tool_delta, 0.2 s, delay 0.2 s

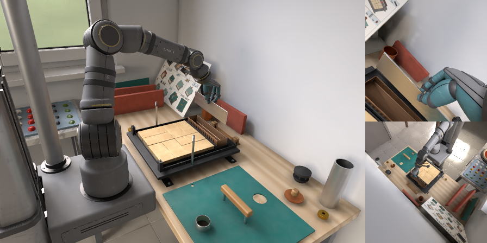R 127 407 927, 0 100 1, 87 -1 49, 0, tips 13 33 104, 19 43 105, 3 44 105. Base. Camera 601, 2 48 88, 100 -4 0

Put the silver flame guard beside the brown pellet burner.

R499458576501500500500t502515494i498491496m501494497 B500500500
